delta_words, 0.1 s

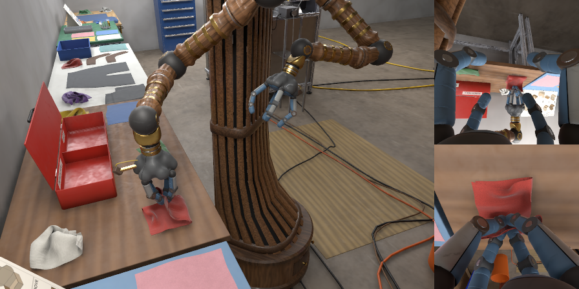R -198 670 810, 6 100 2, 43 -5 90, 2, tips 0 -11 180, 11 -2 182, -1 11 182, -13 3 181. L 176 550 1139, -47 82 -33, 88 41 -25, 100, tips 0 60 179, 60 0 179, 0 -59 179, -60 0 179. Base. Camera 1599, -2 51 86, 100 3 0

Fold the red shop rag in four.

R left 5 down 5 near 3 tipright 1 close 2t500516491i476502485m501475485r523497486 L right 0 open 1t500500500i500500500m500500500r500500500 B500500500
